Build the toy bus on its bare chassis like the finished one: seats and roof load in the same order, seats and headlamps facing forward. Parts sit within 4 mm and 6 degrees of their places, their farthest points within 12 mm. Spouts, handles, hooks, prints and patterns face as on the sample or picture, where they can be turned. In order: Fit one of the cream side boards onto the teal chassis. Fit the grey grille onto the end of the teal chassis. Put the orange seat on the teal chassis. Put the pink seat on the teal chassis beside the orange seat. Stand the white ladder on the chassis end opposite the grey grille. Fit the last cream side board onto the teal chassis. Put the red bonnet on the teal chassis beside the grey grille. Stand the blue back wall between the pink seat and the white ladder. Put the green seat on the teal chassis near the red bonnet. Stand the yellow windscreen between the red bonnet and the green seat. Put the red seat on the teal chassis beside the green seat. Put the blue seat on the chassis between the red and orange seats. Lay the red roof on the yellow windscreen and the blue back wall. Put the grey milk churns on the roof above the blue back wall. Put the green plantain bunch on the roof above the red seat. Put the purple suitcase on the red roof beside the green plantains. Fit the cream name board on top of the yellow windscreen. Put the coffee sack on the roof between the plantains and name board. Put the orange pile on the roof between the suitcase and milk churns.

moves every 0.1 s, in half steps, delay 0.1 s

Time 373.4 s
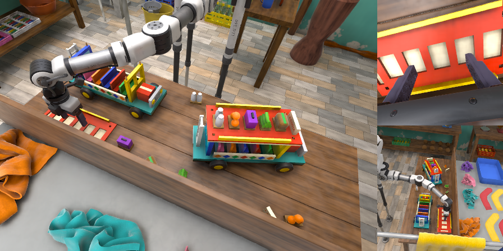C556 R399672367499600500593501463080e479608410

R500530498
R500520500
R500510500
hold
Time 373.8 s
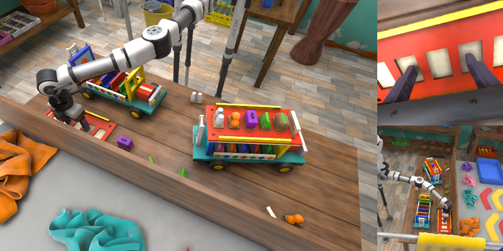C556 R399680366499600500593501463080e479612410

hold
R500500500500500500460
R500500500500500500460
R500500500500500500460
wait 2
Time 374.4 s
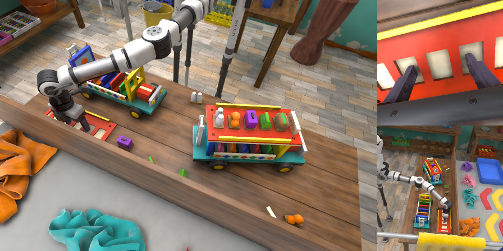C556 R399680367499600500593501463078e479612410

R500500500500500500460
R500500500500500500490
R500500500500500500490
R500500500500500500490
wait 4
R502482504
R504462508
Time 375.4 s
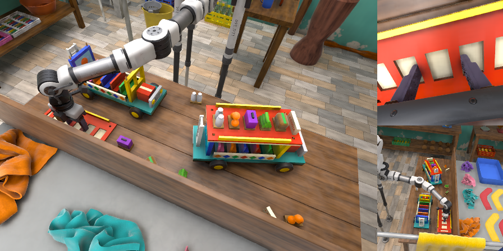C556 R399680367499600500593501463065e479612410

R505430514500496500500
R509408520500494500500
R511392520500492500500
R513386521502490500500
